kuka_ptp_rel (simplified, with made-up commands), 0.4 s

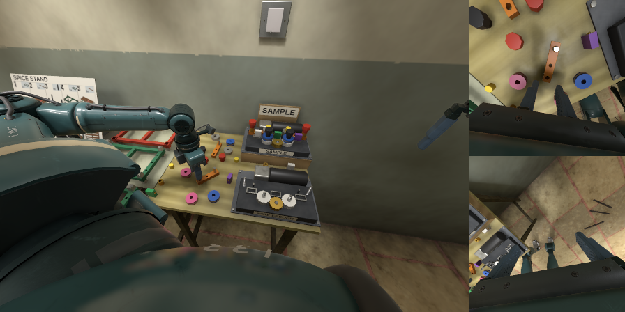R joints 105 31 -87 71 -81 104 -139, 546 -194 263, 0 0 -100, 0 -100 0, 110. L joints 89 90 -100 131 83 -82 22, 304 358 60, 0 0 -100, -34 -94 0, 33. Torso joints 343. Base. Camera 96 48 475, 59 42 -69, 58 -81 0

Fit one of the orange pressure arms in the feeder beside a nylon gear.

L: PTP_REL {A1 -3.48, A2 -1.52, A3 -2.26, A4 -1.26, A5 -3.81, A6 3.93, A7 1.00}
